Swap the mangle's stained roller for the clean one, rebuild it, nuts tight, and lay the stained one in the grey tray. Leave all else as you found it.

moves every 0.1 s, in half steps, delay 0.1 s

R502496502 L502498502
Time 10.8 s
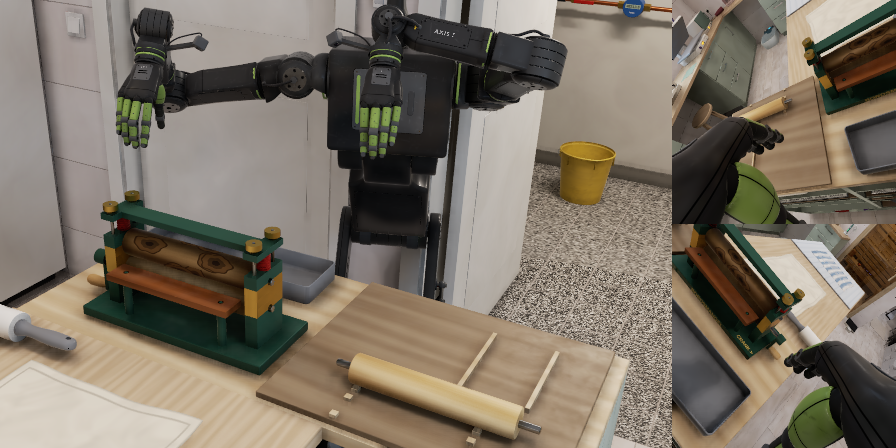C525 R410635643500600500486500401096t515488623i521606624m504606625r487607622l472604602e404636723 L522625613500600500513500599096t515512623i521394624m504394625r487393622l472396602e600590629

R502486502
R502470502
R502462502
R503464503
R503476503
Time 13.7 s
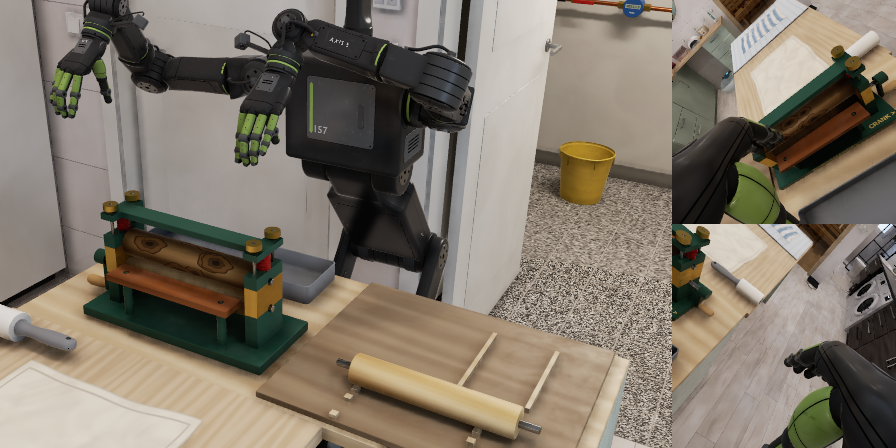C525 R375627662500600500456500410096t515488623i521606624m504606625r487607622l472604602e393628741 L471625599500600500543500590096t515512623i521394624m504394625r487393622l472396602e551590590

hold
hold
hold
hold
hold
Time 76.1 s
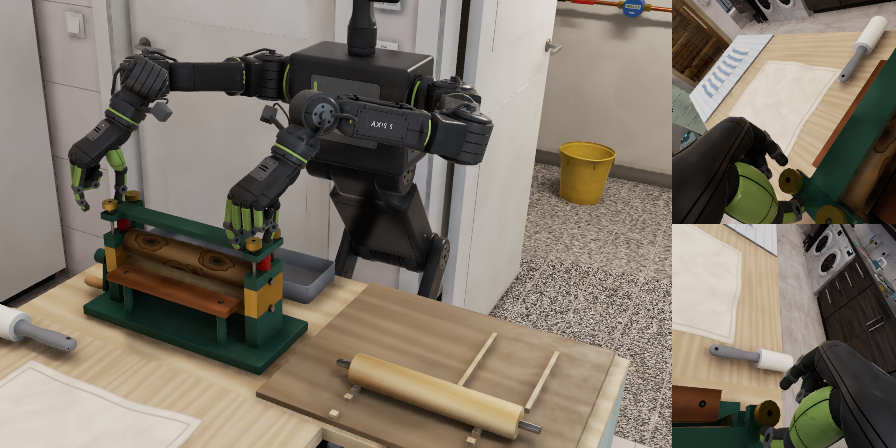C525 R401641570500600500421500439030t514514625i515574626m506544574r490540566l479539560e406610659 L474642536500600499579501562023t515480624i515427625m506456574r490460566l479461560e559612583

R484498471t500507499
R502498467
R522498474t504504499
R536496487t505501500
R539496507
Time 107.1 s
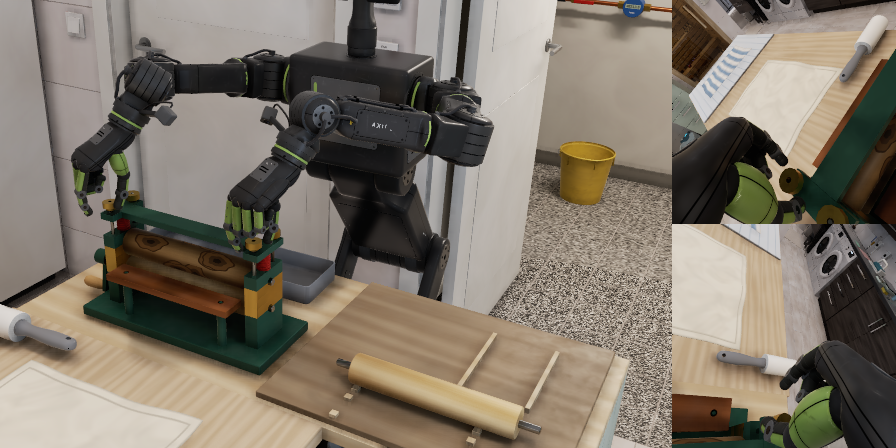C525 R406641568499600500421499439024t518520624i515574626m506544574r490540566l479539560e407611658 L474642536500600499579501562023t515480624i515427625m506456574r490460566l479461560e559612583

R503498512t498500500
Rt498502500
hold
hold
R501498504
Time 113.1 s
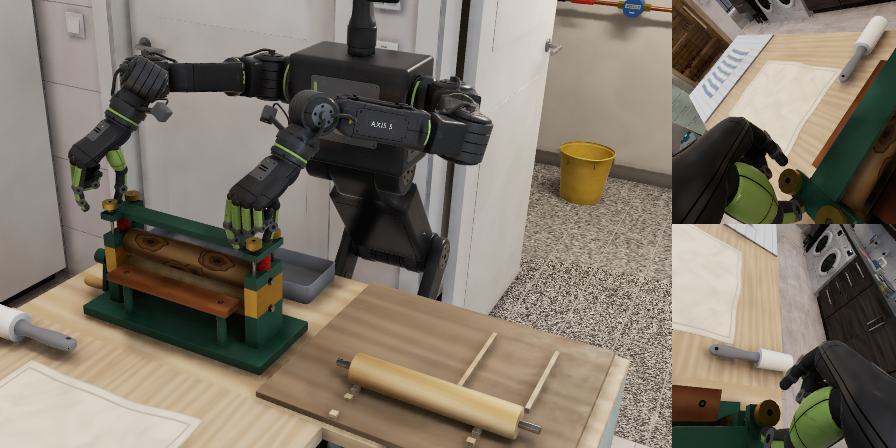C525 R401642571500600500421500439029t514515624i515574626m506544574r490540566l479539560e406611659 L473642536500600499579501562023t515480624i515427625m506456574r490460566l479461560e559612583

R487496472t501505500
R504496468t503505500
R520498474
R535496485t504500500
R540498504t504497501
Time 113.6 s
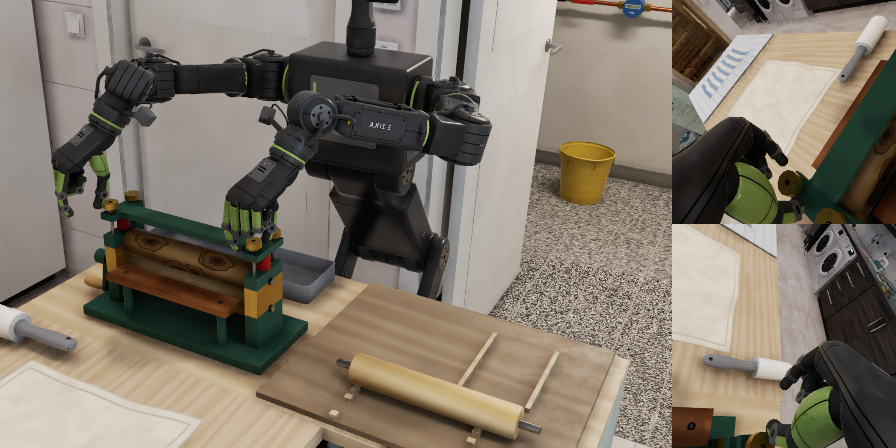C525 R399642563500600500421500439018t513526624i515574626m506544574r490540566l479539560e411610653 L473642536500600500579500562023t515480624i515427625m506456574r490460566l479461560e559612583

R538498521t503493501
R521498536t499490501e482496519
R502498541t497492501
R482498533t496495500
R467500518t496499500
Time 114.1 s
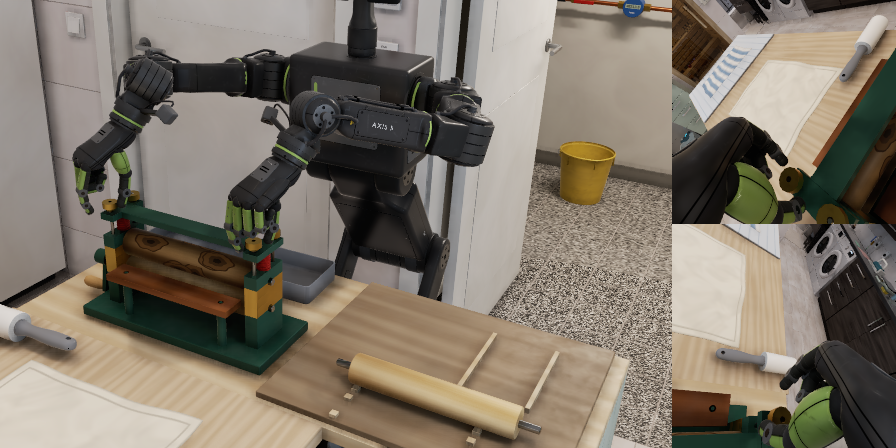C525 R405641569499600500421499439027t517517625i515574626m506544574r490540566l479539560e407610659 L474642536500600499579501562023t515480624i515427625m506456574r490460566l479461560e559612583

R467500500t497502500
R471498484t499504500
R487498472t501505500
R504498468t503505500
R522498474
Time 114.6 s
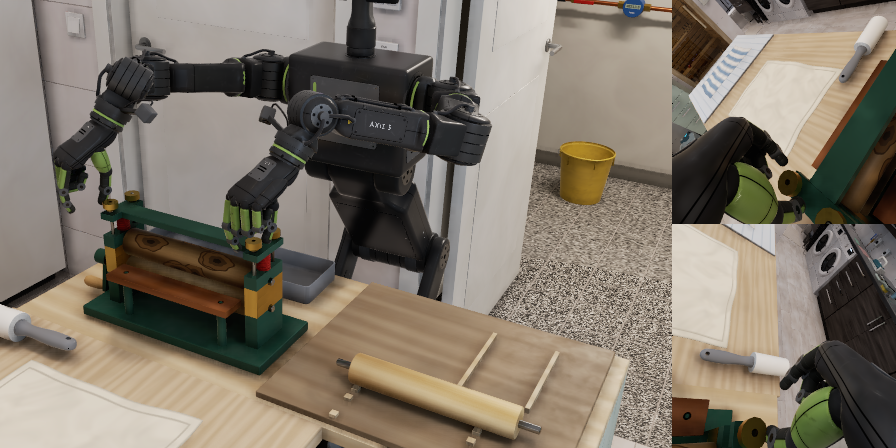C525 R397642566500600501421500439024t511520624i515574626m506544574r490540566l479539560e409610656 L473642536500600499579500562023t515480624i515427625m506456574r490460566l479461560e559612583

R535496485t504500500
R540496504t504496500
R539498523
R527500541t499490501
R514498548t498493501
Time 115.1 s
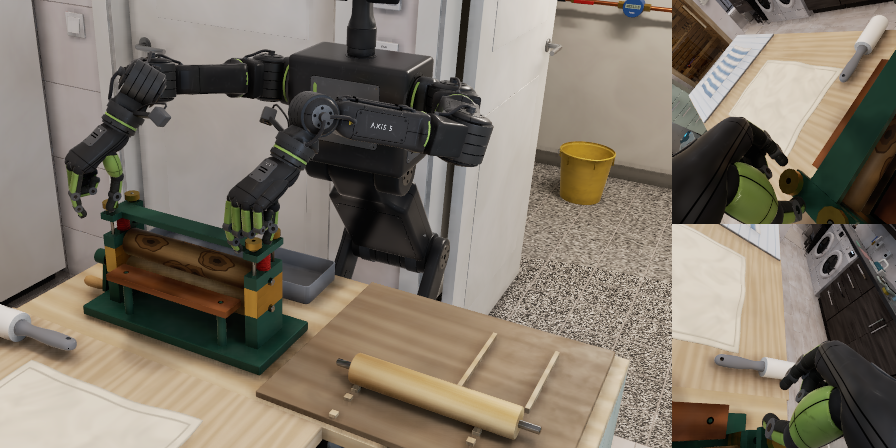C525 R406641565499600500421500439021t519523624i515574626m506544574r490540566l479539560e409611656 L474642536500600500579500562023t515480624i515427625m506456574r490460566l479461560e559612583

R504498534t497496501
Rt498500500
Rt498502500
hold
hold
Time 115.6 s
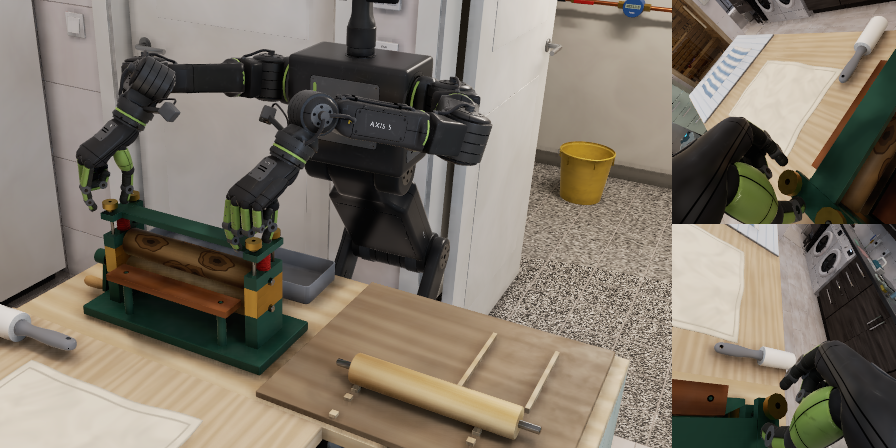C525 R406642571500600500421500439025t515519625i515574626m506544574r490540566l479539560e407611658 L473642536500600500579500562023t515480624i515427625m506456574r490460566l479461560e559612583

Rt500501500
hold
hold
R502496501
hold
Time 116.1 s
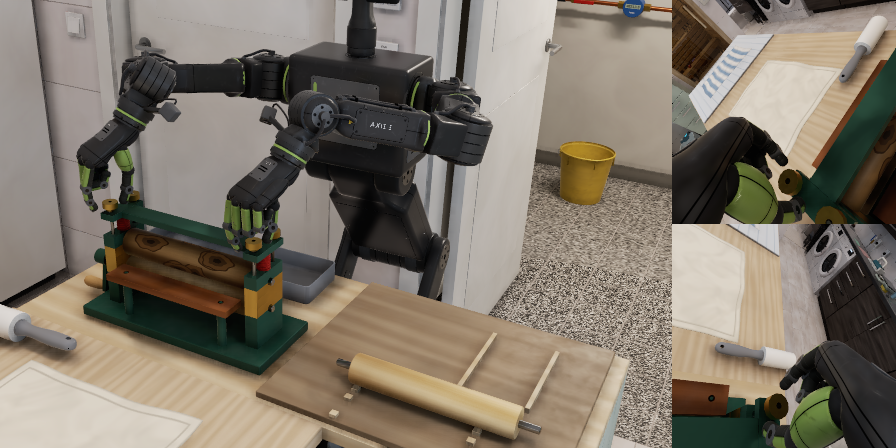C525 R406641571500600500421500439024t515520625i515574626m506544574r490540566l479539560e407611658 L474642536500600499579500562023t515480624i515427625m506456574r490460566l479461560e559612583

hold
hold
R503500505t500505500i500494500 L503498505t500495500i500504500
R506502507 L506500507
R503502505500498500500t500505500i500494500 L505500505500498500500t500495500i500504500
R503500503500496500500t500505500i500494500 L503498503500496500500t500495500i500504500
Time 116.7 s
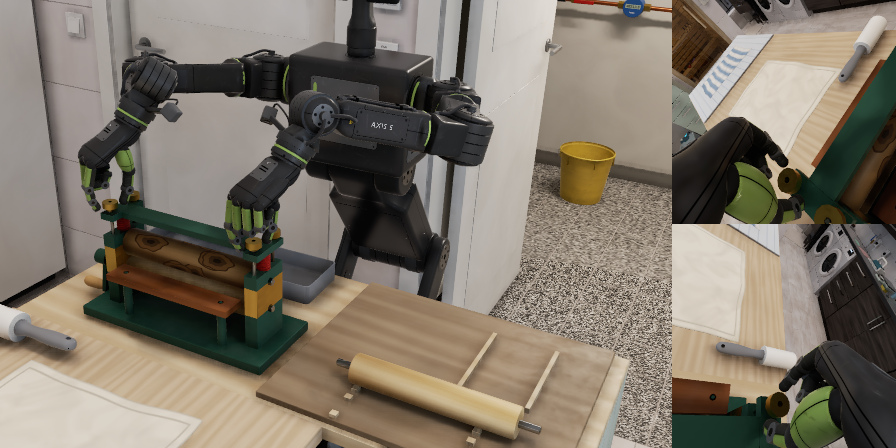C525 R407642571500600500421500439017t515524625i515569626m506544574r490540566l479539560e406611659 L474642536500600499579500562017t515476624i515430625m506456574r490460566l479461560e560612583

R502498501500492500500t500505500i500494500e499496502 L500496502500492500500t500496500i500504500
R502498501500488500500t500505500i500494500 L500496502500488500500t500496500i500504500
R500496502500486500500t500505500i500499500 L502496501500486500500t499500500i500502500
R501494504500486500500t500504499i501493498 L503494503500486500500t500494499i501506499r500500499l500500499
R501494504500488500500t501510497i502487496m500500498r500501498l500501498 L503494503498488500500t501488497i502512497m500500497r500500497l500500497
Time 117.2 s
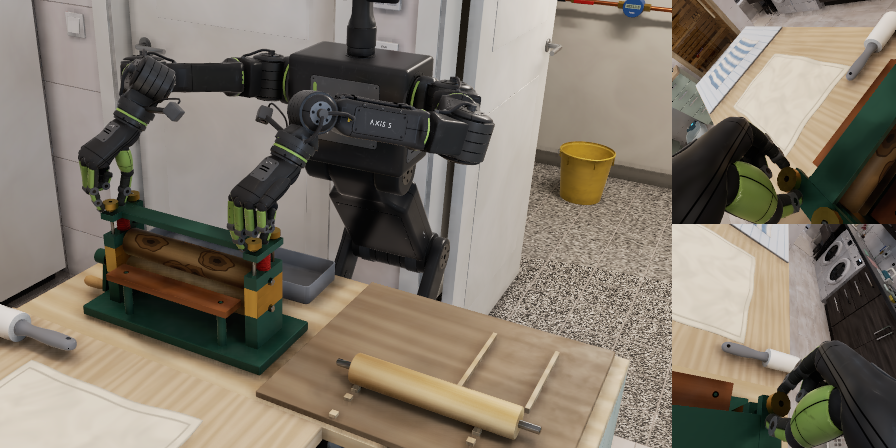C525 R407642571499600500427500432011t515528625i515566626m506544574r490540566l479539560e405611661 L474642536500600500572500569013t515473625i515433626m507456574r490460566l479461560e560611583

R502496501500492500500t501516495i503481494m500500497r500500497l500500497 L500496502498492500500t502482495i503517495l501500497
R502496501500492500500t502517494i503481493l501500497 L500496502500494500500i502516495m500500497r500500497
R503496503498492500500t502518495i503481494m500500497r500500497l501500497 L502496501500494500500t502483495i502517495m500500497r500500497l501499497
R501496504498494500500m500500497r500500497 L503496503500494500500t501485496i501514496m500500497
R500496502500496500500m500500497l500500498 L501496504500494500500t501491498i501509498m500500497r500500497
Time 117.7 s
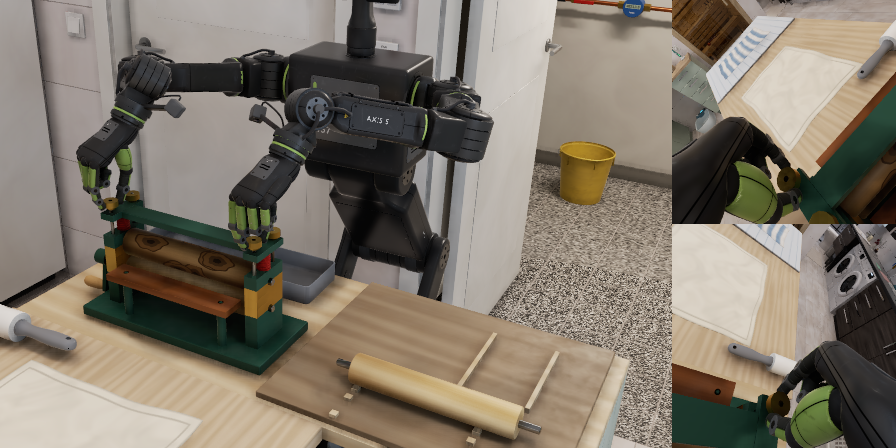C525 R407641571499600500433499426009t515529624i516564626m506544571r490540562l479539556e404611662 L474642536500600499567501574010t516471624i516434625m507456570r490460562l479460555e560610583

R502492501500496500500m500500497r500500497l500500498 L500492502500494500500t500492498i500507498m500500497r500500497l500500498
R502490501500496500500 L502490501i501507498m500500497l500500498
Rm500500497r500501497l500501498 L502492501500498500500m500500497r499499497
Ll500499499
Rm500500497l500501498 Lm500499498l500499499
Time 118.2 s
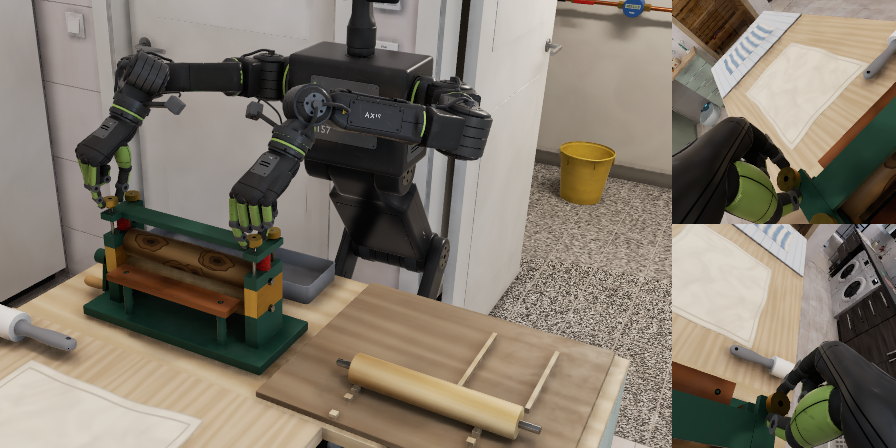C525 R407640571499600500435500424010t515529625i516563626m507544566r491540558l479540553e404611662 L474640536500600500564500577011t515471624i515434625m507456565r490459558l479460553e559609583

Rm500500497r499501498
Lr500498499
hold
Rm500501499r500502499l500501499
L502500501
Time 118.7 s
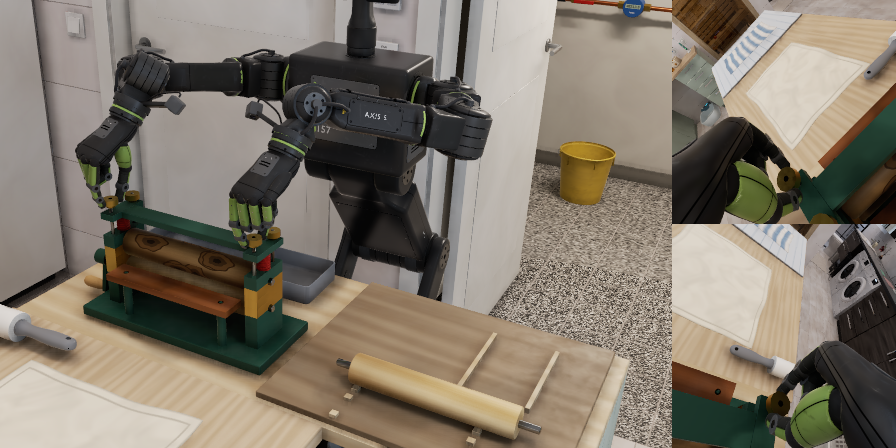C525 R407640571499600500435500424010t515529625i516563626m507544563r490541556l479541552e404611662 L474640536500600500564500577011t515471624i515433625m507455564r490457557l479459552e559609584

hold
hold
hold
R503474503 L503474503
R504452507 L504452507
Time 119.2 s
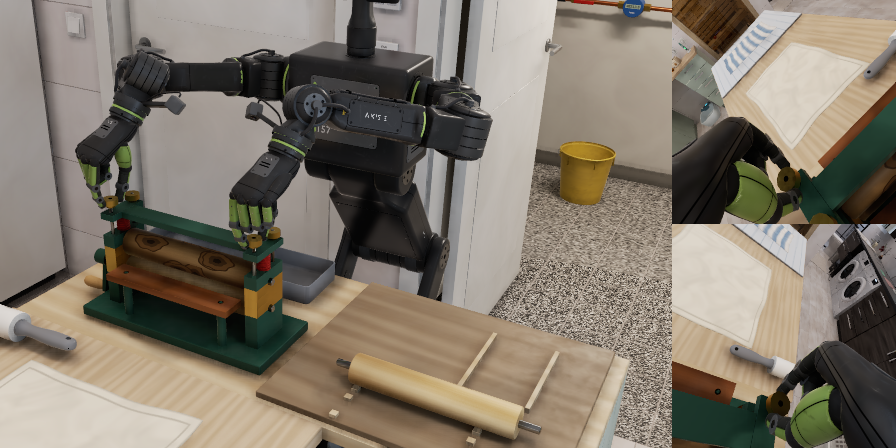C525 R407640571499600500435500424010t515529625i516563626m507545562r490543556l478541551e404610662 L474640536500600500564500577011t515471624i515434625m507455564r490457557l479459552e559609584

R507448521 L503448522i501509498l500499500
R512460538500502500500 L508460541500502500500
R518474557e481488532 L512476563m500500499r500500499l500499499e525484502
R524490572500504500500e473494542 L514490579500504500500e533488502
R527500584e469504549 L517502593t500491498i501510498
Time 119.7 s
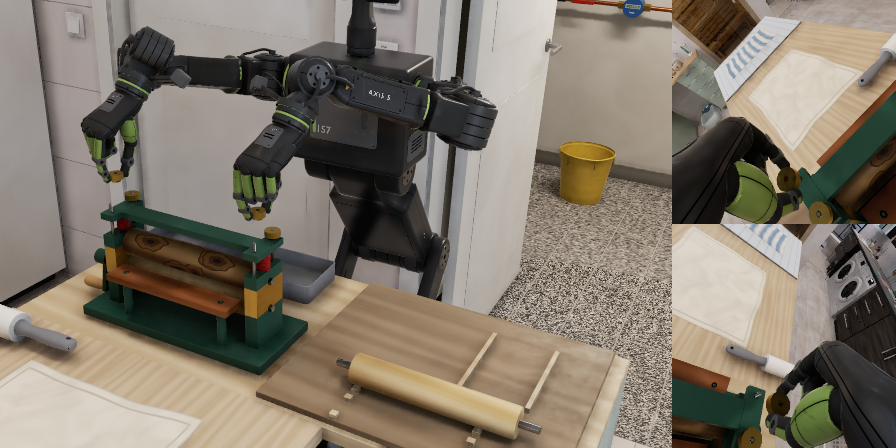C525 R410630580499600500434499425010t515529625i516563626m507545562r490543556l478541551e400607669 L476631546500600499565501576011t515471624i515434625m507455563r490457556l478458551e564604584

R531508589502504500500e469510551 L518508598500504500500t501489497i502511497
R530524587502504500500e473516548 L517520595500504500500t501487496i502513496
R526540580502504500500e475520548 L515536587502504500500t501485496i502515496
R524556570502504500500 L514554579502504500500t501483495i502516495
R522568565502504500500 L512566571502504500500
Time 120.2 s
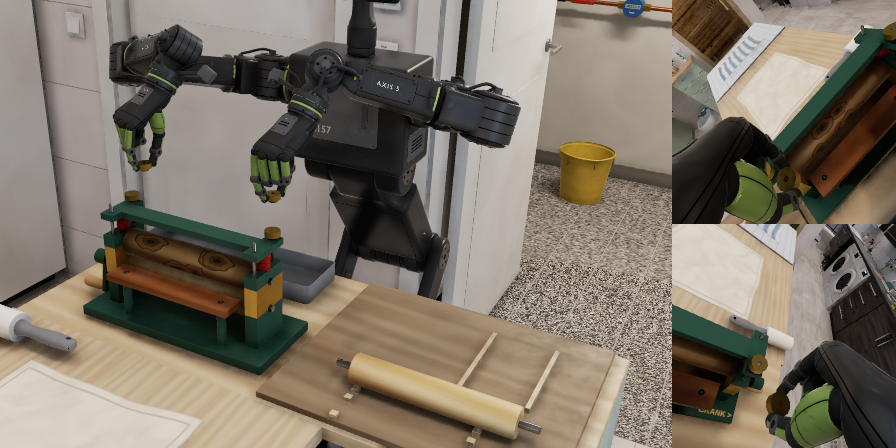C525 R417637603499600500431499427010t515529625i516563626m507545562r490543556l478541551e392611683 L480637571499600499568501574010t515470624i515434625m507455563r490457556l478458551e572606584

R520586565 L512584571t501486496i502514496
R521596569500504500500 L515596575502504500500t501488497i502513497
R523596566 L515596577t500493498i501507498
R521588561e491534537 L514590571500504500500e491540496
R518576549502502500500e496526526 L510578557e489536497
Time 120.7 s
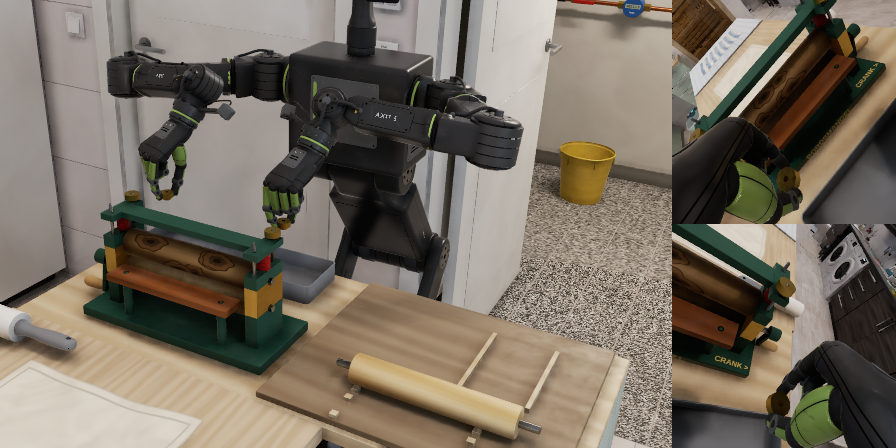C525 R423661620499600500429499429010t515529625i516563626m507545562r490543556l478541551e388622694 L483661591500600499570501572011t515471624i515434625m507455563r490457556l478458551e572617583

R513564536t503518494 L509564543m500500501e489536497
R508562525 L507562529
R506562515 L504564517502502500500
R504562507500502500500 L502564510
R503560503 L503562503500500500500e495536503
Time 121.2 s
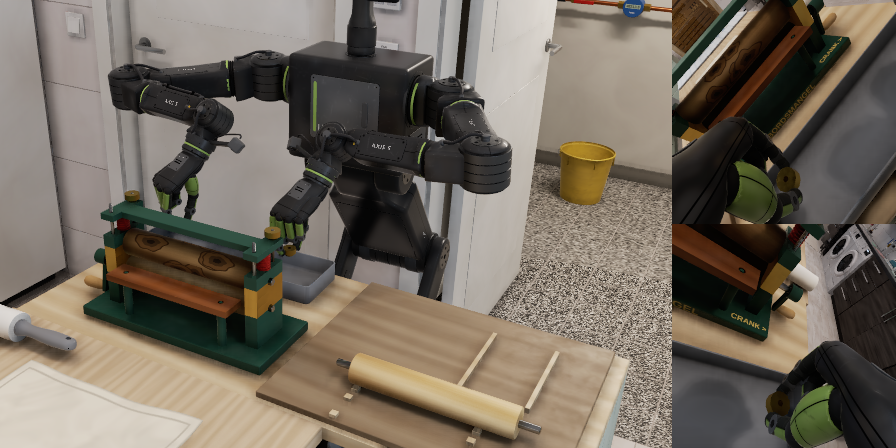C525 R425680628499600500428500430010t516529624i516563626m507545562r490543556l478541551e388630698 L484680599500600500571500570011t515471624i515434625m507455563r490457556l478458551e570628583

R502546501 L502548501e497526503
R502530501 L502532501e499518502
R502520501 L502522500e499514502
R502518501 L502518500e499514502
R502510501 L502510501e502504500
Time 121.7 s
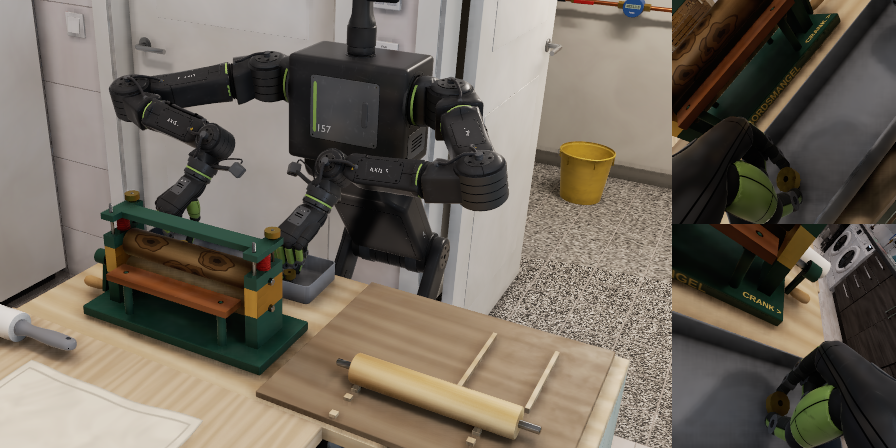C525 R425691628499600500428500431010t516529624i516563626m507545562r490543556l478541551e389634698 L484691599500600500571500571011t515471624i515434625m507455563r490457556l478458551e570633583

Le500502500
Lt500491498i501510498
Lt500489497i502511497
Rt501513496i501486495 Lt500491498i501509498
Rt500504499i500495499 Lt500497499i500503499
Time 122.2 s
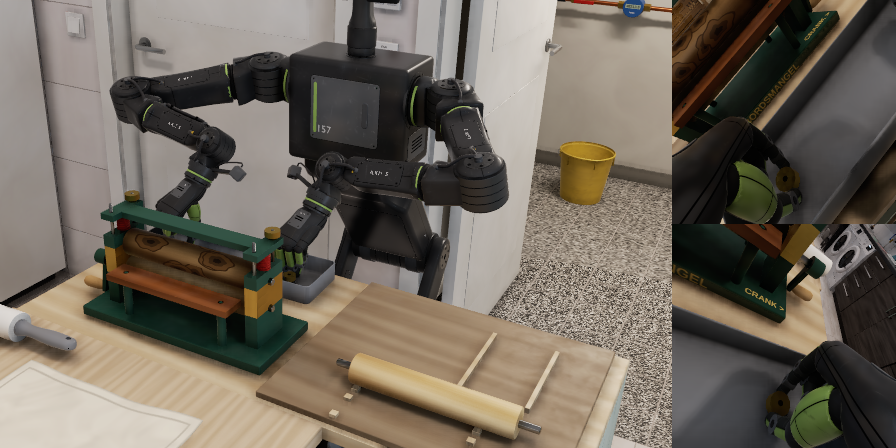C525 R425692628499600500428499431010t516529624i516563626m507545562r490543556l478541551e389634698 L484692599500600499571501570011t515471624i515434625m507455563r490457556l478458551e570633583

R502498500t500499500i500501500 L502496501t501501500i500499500
R502496500t500497500i500504500 L502478501t500503500i500496500
R500492502t500496500i500505500 L502454500t500505500i500495500
R500472502t500491500i501511500m500499505r500498504l500500503 L503432495500500502500t500508500i500493500m500501505r500500503l500502504
R502448500t499494500i500508500m500498507r500499504l500499503 L502420491503500503500i500497500m500500506r500501504l500501503e512454499
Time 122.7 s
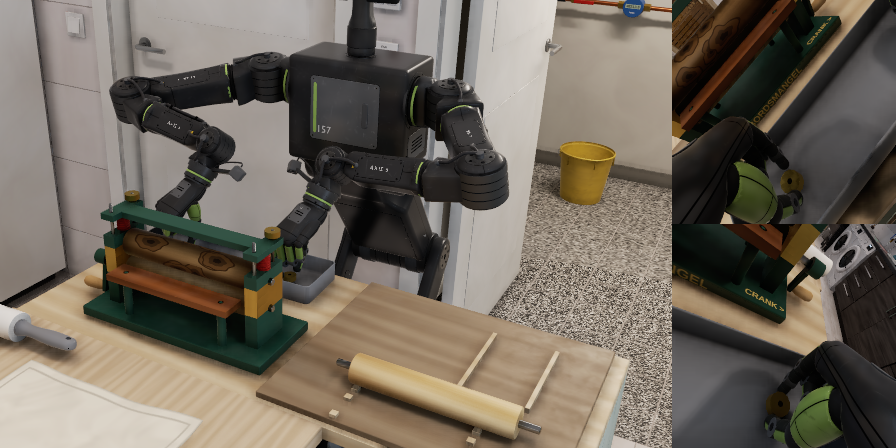C525 R425691628499600501428500431016t516525624i515568626m507545562r490543556l478541551e388634698 L484685599500600500571500571017t515474624i515429625m507455564r490457556l478458551e571629583

R501426496498502499500i500504500m500498508r500498507l501498506 L502414483506500507500t500504500m500500506r500502507l501502506e520448499
R500412490495502497500m500500506l500499503e494460501 L501414473508500508500m499500506r500501504l500500503
R496408484492504494500m500501505r500500504 L503418464511498510500r500499504l500500503
R494404475488508493500r500500502l500500502 L500414459512498514500m500500502r500500502l500500502
R492406467484512492500r500500502 L500408449516498516500m500500502r500500502
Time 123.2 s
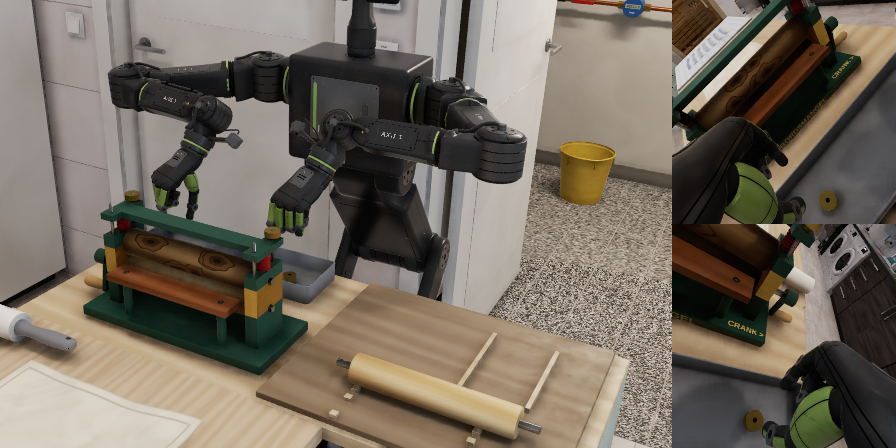C525 R424669625502600495426499433024t515520624i515574626m507544573r490541563l478540556e388624698 L484663592492599507570501571023t515480624i515427625m506456573r490458563l478460557e579618584

R490404461481512488500t500501500 L500400440517498518500
R487396456478514485500r500500502l500500502e502466493 L501402440517498518500r500501501l501500501
R486390452476516485500 L501412444517498518500r500501501
R485400450474516486500 L501428444517498518500l500501501
R485422450474516486500l501499501 L501444438517498520500r500500501l500501501
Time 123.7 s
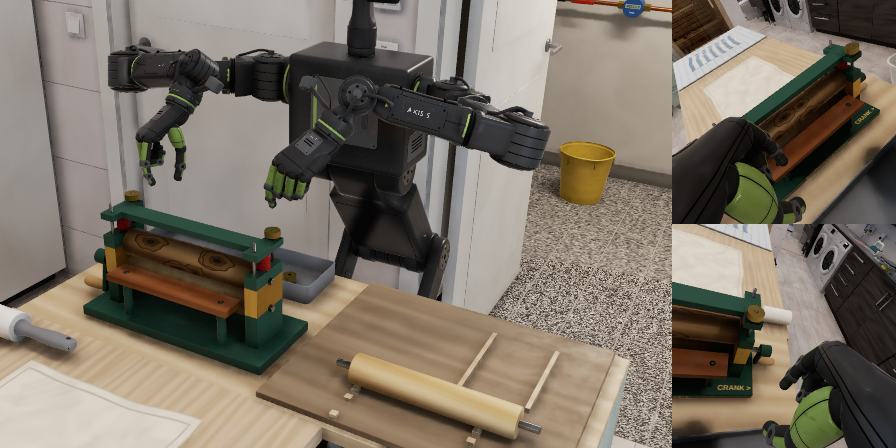C525 R421642612512596475417496444023t515520624i515574626m507544574r490541566l478540559e388616694 L483638577476594522569501572023t515480624i515427625m506456574r490460565l479460559e585614585

R484444444471518484500 L501464428520498522500r500500501e506512500
R483462438469520483500 L499480422523498525500
R479480433466520480500 L501492419525496527500
R481496433466520480500 L499502422525496525500
R484512444469520483500e502526485 L498514435520498522500
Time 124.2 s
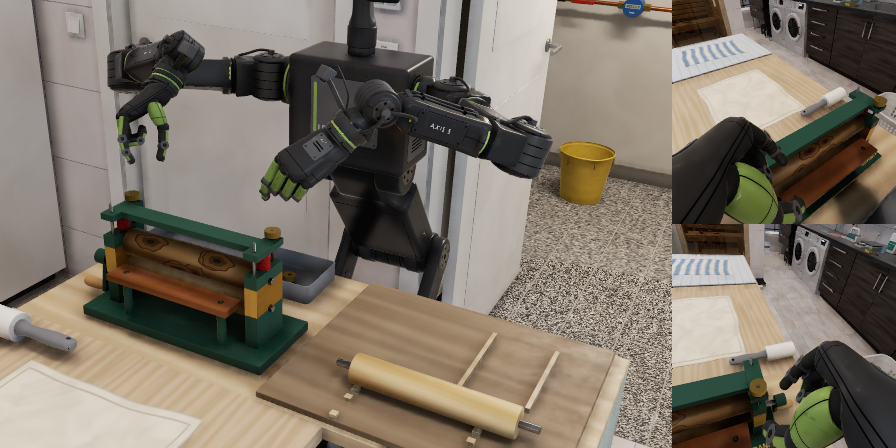C525 R416630594521582447408497460023t515520624i515574626m507544574r490541566l479539560e390619689 L482631557456580540567500574023t515480624i515427625m506456574r490460566l479461560e585621585

R487522456474516488500e501526489 L501524452515498517500
R492532475484510494500e499522496 L500530475509498510500
R498534492493504498500e502522500 L500530492
R500520500e501514498 L500518500
Re500502500
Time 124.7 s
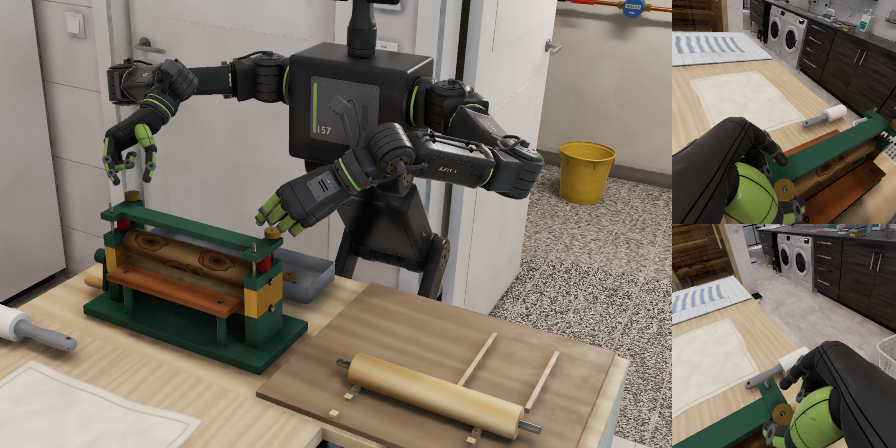C525 R414637585521571433405500470023t515520624i515574626m507544574r490541566l479539560e390624688 L481638548447571547567500575023t515480624i515427625m506456574r490460566l479461560e583627585

hold
hold
hold
hold
R501510504 L503508503
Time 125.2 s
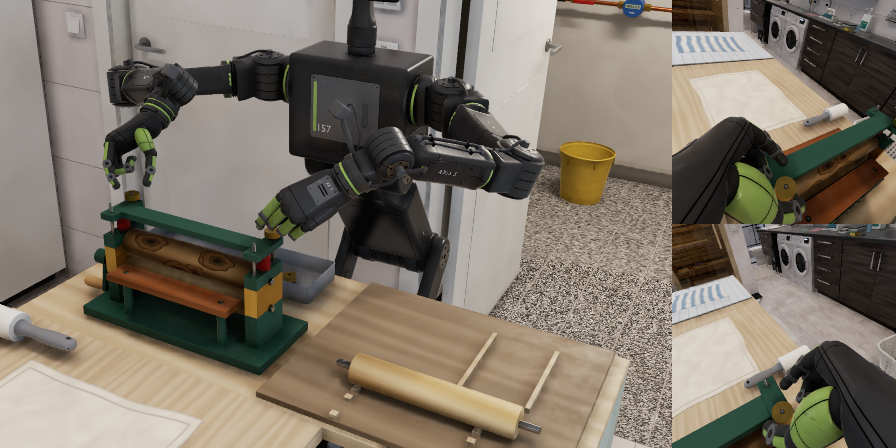C525 R414637584521571433405499470023t515520624i515574626m507544574r490541566l479539560e390624688 L481638548447571547566500575023t515480624i515427625m506456574r490460566l479461560e583627585

R501522504498500499500 L505520503
R501526504 L502524501
R501520504 L502518500
R501510504 L500510502
hold
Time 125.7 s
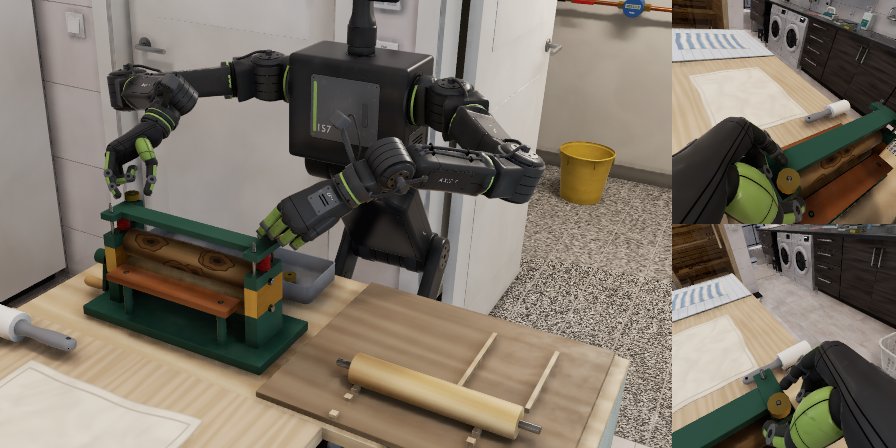C525 R414643585521570432405500470023t515520624i515574626m507544574r490541566l479539560e389626690 L482643548447571547566500575023t515480624i515427625m506456574r490460566l479461560e584629585

hold
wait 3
R500498500
hold
hold
hold
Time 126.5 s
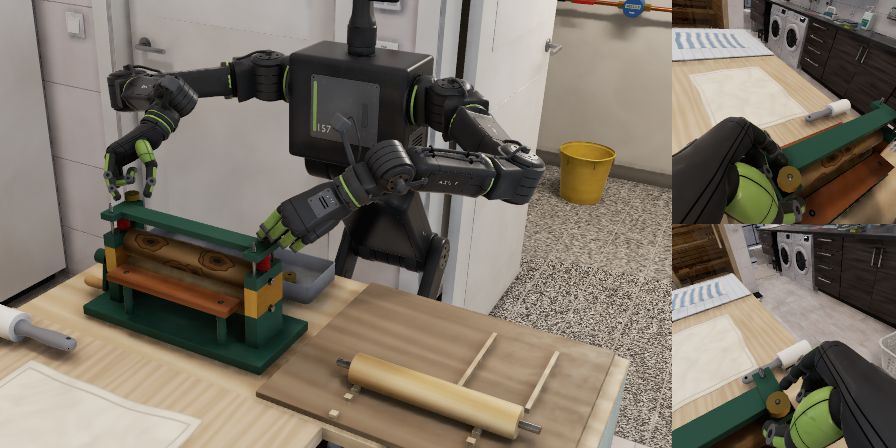C525 R413643585521570432405500470023t515520624i515574626m507544574r490541566l479539560e389627690 L482644548447571547566500575023t515480624i515427625m506456574r490460566l479461560e584629585

R500500502t500505500i500493500 L500496502t500495500i500504500
R500502502
Rt500505500i500493499
R500498502t500504500i500493499 L500498502t500496500i500504500
Rt500504500i500494500 Lt500496500i500504500
Rt500504500i500499500
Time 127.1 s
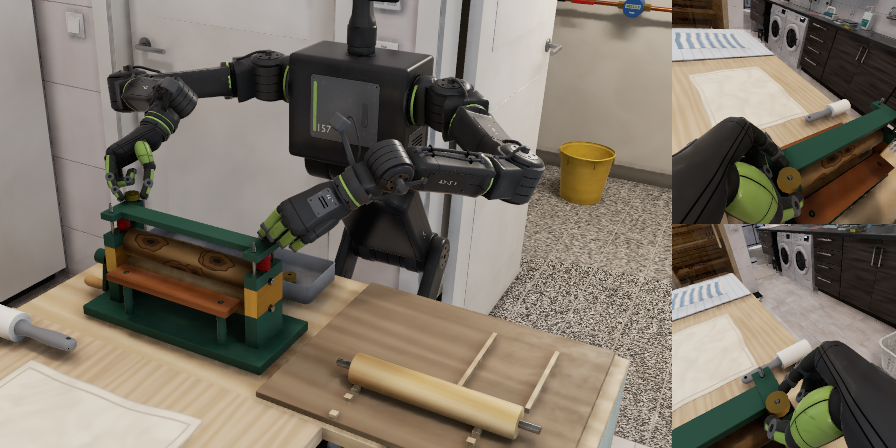C525 R413644585521570432405500470014t515526625i515566626m507544574r490541566l479539560e389627690 L481643548447571547566500575014t515473624i515432625m506456574r490460566l479461560e584629585

Rt500508498i501491497r500500499l500500499 Lt500496500i500504500
Rt502526491i504474489m500500498r500500497l500500498 Lt500496500i500504500
Rt505541480i508460478m500500497l501500497 Lt500499500i500499500
Rt506541479i509459477r500500497 Lt501484495i502516495m500500499r500500499l500500499
Rt505534485i507466483m500500497r500500497l501501497 Lt504467486i506532486m500500497r500500497l501500497
Rt504527489i505470487m500500497 Lt506456476i509543475
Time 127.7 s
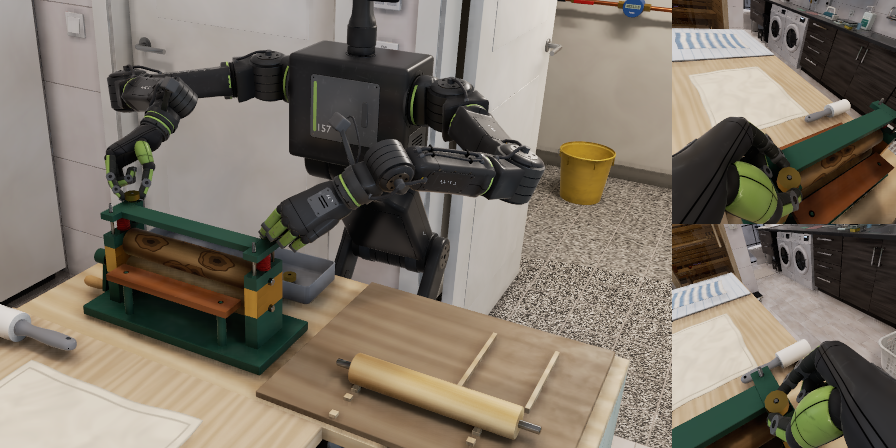C525 R413644585521570432405500470008t514531623i515564625m507544571r490541563l479539557e389627690 L481643548447571547566500575008t515469624i515435625m506456573r490460565l479461559e584629585

Rt505531486i507467484m500500497r500500497l500500498 Lt506458477m500500497r500500497
Rt506536483i507463481m500500497r500500497l500500498 Lt506457476i509543475m500500497r500500497l501499497
Rt506540479i507460477m500500497l500500498 Lt507458476m500500497
Rt507541477i509459475m500500497r500501497l500501498 Lm500500497r500500497
R503498495500490500500m500500497l500501498 L502498500500492500500m500500497r500500497l500500498
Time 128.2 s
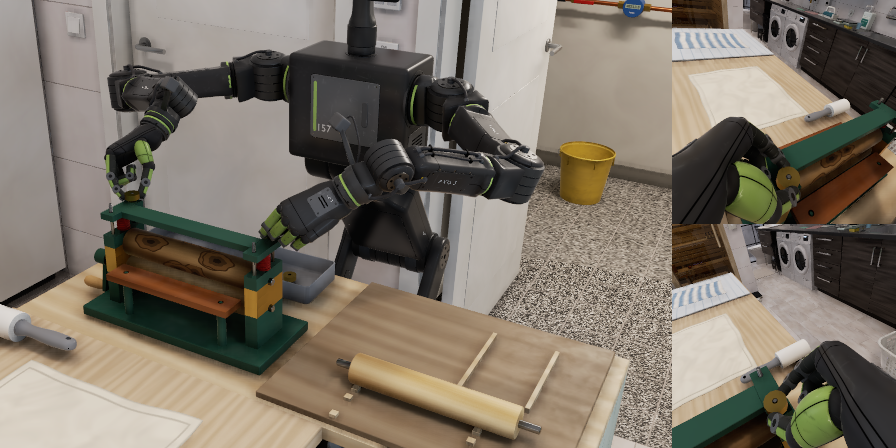C525 R413644585521570432405500470008t514531623i515563625m507544566r491541559l479540553e389627690 L481643548447571547567500575007t515467623i515435625m506456568r490460561l479460555e584629585

R500498492500476500500t507540478m500500497 L504498501500478500500
R500498490500466500500r499501498l500501499 L505498503498466500500t507459477m500500497r500499497l500500498
R501496489498462500500 L505498503498462500500
R503496489498460500500 L504498501500462502500i508545474m500500497l500499499e524478506
R505496488498460499500t505542477i509461477m500501499r500501499l500501499 L504500501500462502500
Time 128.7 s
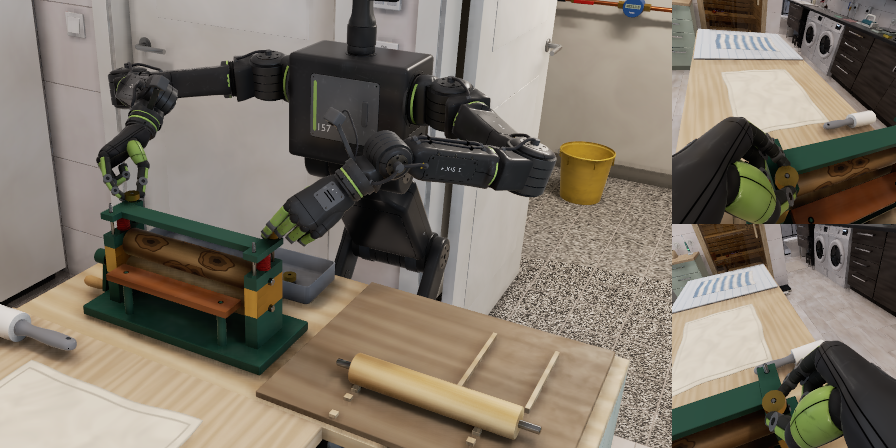C525 R412644585539571441416500445008t517530624i516562624m507544563r490542556l478541551e388627697 L481643549437571531544500590006t510465622i516433625m506456564r491459557l479460552e591626587

R507494488498468499500 L506500499500468502500t512462479i508546473m500499498r499499499l500499499
L505500497
R510494491498492500500 L505500495498494500500
Lt514463480i509547473r500498499l500499499
hold
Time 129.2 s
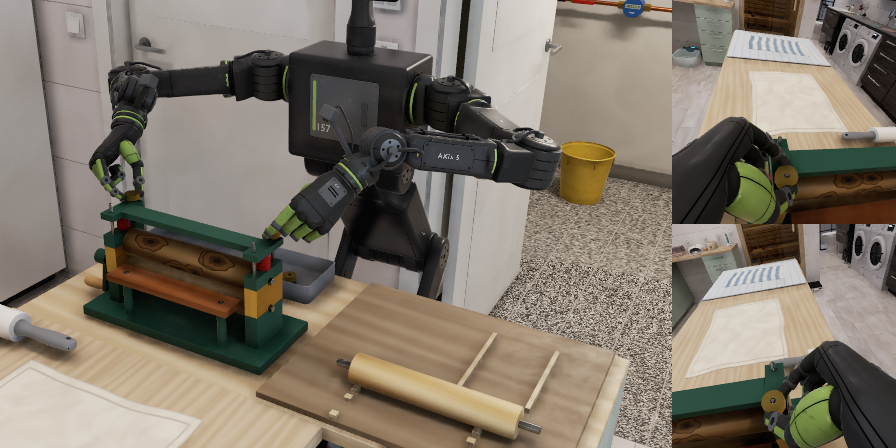C525 R412644585546571447425500434009t518530624i516562624m507545562r490543556l478542551e388627699 L481643549433571522532500595006t511465622i516432625m506455563r490458556l478459551e592625587

hold
R512496489500482498500 L504500499498482500500
R511496487500466500500 L501502504500466500500
R511494487498460500500t503543477i508461478 L501502506500462500500
R513496486498460499500 L501500506500462500500t508461478i510545475
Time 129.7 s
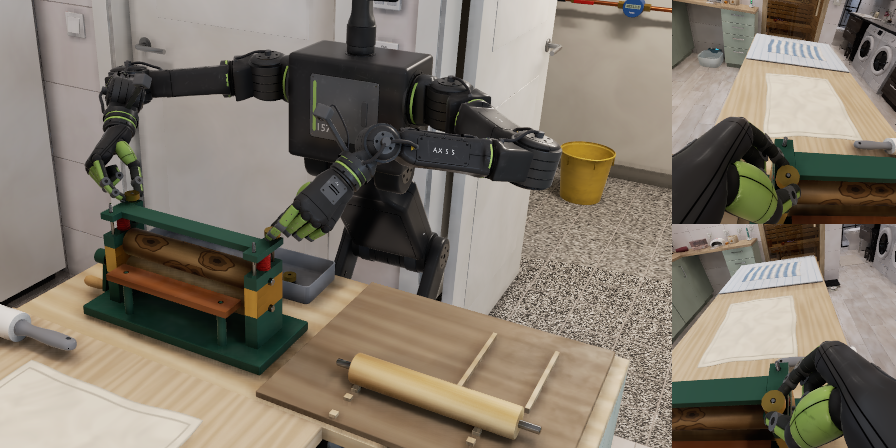C525 R412644585555571456438500422009t516530624i516562624m507545562r490543556l478542551e388627698 L481643549430571509513501599007t516466623i515433625m506455562r490457556l478458550e592624587

R514496488498460499500 L500500506500462500500e477496491
R512498489498462500500e504504476 L500500506500466502500
R514498490498476500500t509540478i509459476 L501500504500478502500
hold
R515498494
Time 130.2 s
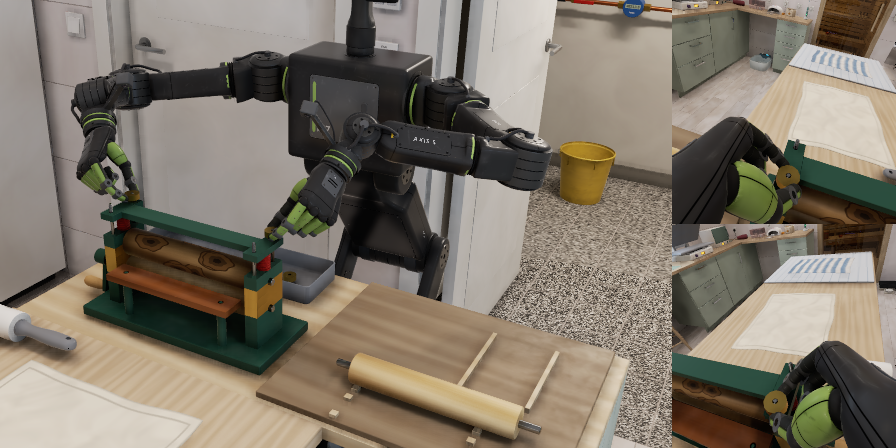C525 R412643584564571470458500409008t512532623i515563624m507545562r490543556l478542551e388627695 L481643549430570491489502599007t517466623i515434625m506455562r490457556l478458550e588624586

hold
Rt506531486i506468484 Lt505469486i507536484
R515496494t502511497i502488497 L502498500t502489497i502513497
Rt500499500i500501500 L500498500501502498500t500501500i500499500
R516494496t500498500i500503500 L500498500498514490500t500502499i500496500
R514494497500500500500t501496500i500505500 L500498500491528482500t501503499i500494500
R510496498508508508500t503490500i500510500m500499505r500500503l500498504 L500496498485544473500t500512500i500491500m500501505r500502504l500502504
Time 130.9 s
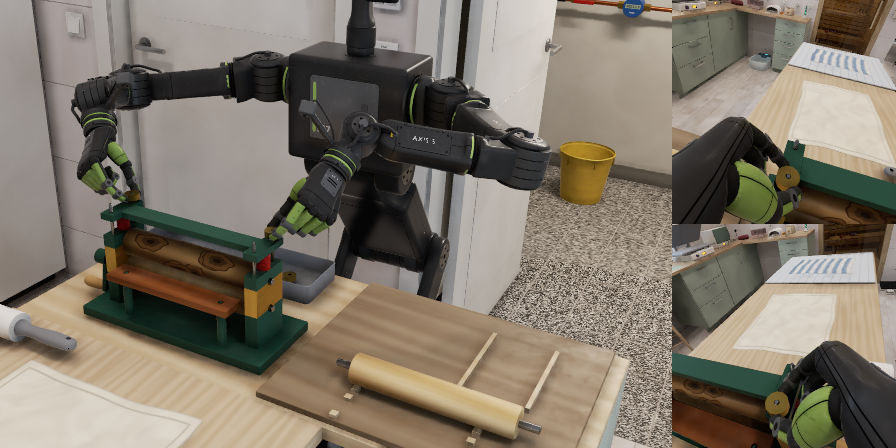C525 R413643584564571470458500409013t511527623i515566625m507545562r490543556l478542551e388627694 L481643549433574495496504600011t516470623i515431625m506455562r490457556l478458550e588623586

R506498500517518518500t505490501i500509501m500498507r500499503l500499503 L497494497481556464500t499513501i500494501m500501506r500501503l500501503
R507496502528532530500t504493501i500504501m499499508r500498507l501498506 L495492497477564458500t498508501i500499500m500500506r500502507l501502506
R506492500536544538500t502499501m499499507r500499503l500499503 L494492500474570455500t499502501m500500506r500501504l500501502
R506492499540550544500t500502500l500500503 L492494500474570455500m500500506r500500504l501502503e461466493
R506494499542550545500m500500503r500500502l500500502 L492496500475568457500i500501500r500500502l501501503
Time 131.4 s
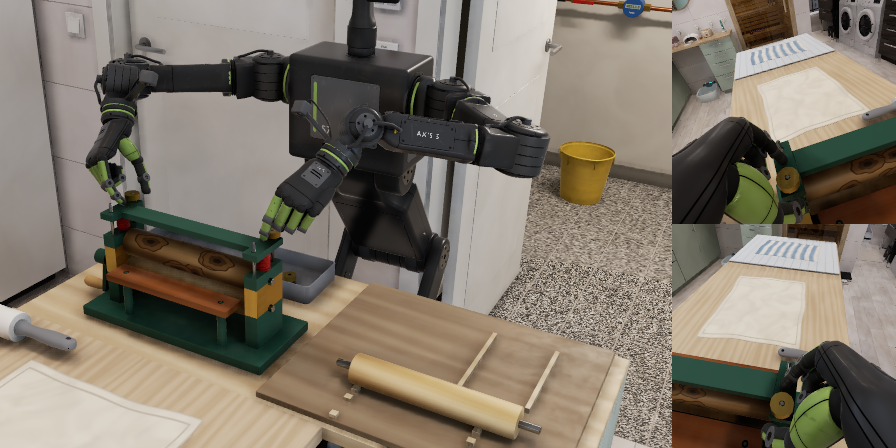C525 R414643583537590476435506424025t516518624i516573626m506543572r490541561l478540556e391615684 L481643549466594508553513584024t515481624i515426625m506456571r490459562l478460556e582615585

R504494499539546540500 L494496501478560460500t500499500r500500502
R504494499533538535500 L497496503482552467500m500500501r500500502
R506494500523528525500m500500501r500500502l501500501 L497496503486538477500r500500502l500500501
R506494500515518517500r500500502 L499496504490524484500r500501501
R503496503508510508500 L501496504494512491500r500501501
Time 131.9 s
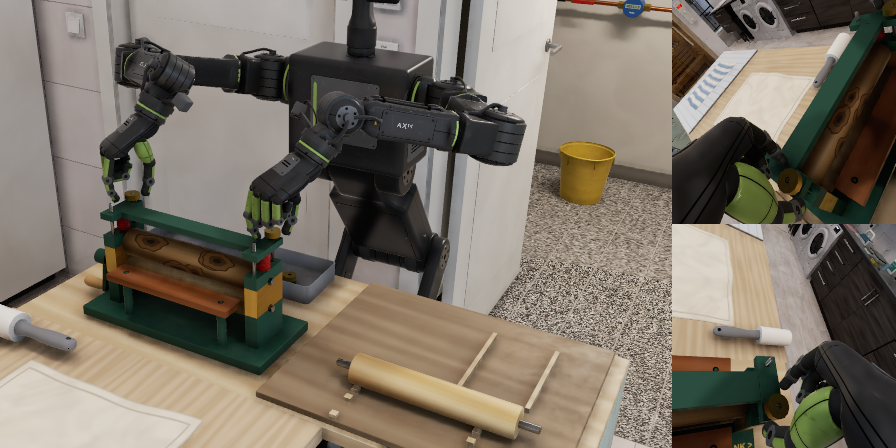C525 R413642583502600496412500453023t515520624i515573626m506543574r490541564l478540558e402606665 L480643548498600501587502549023t515480624i515426625m506456574r490459565l479461559e572611583

Rr500500502l500499501
Rr500499501
hold
hold
hold
R498500499500498500500 L480496509502502500500
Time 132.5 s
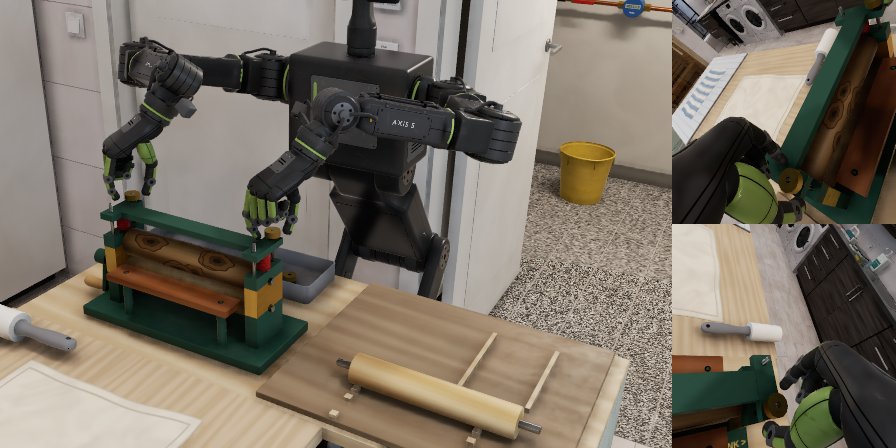C525 R413642584500600499410499456023t515520624i515573626m506543574r490540566l478539559e403605664 L480643548500600499589500546023t515480624i515427625m506456574r490460566l479461559e572611583

R497500495 L460496514
R495500497 L454496505
L460496489
L473496474t499494499
R499498502 L491498463t497493499
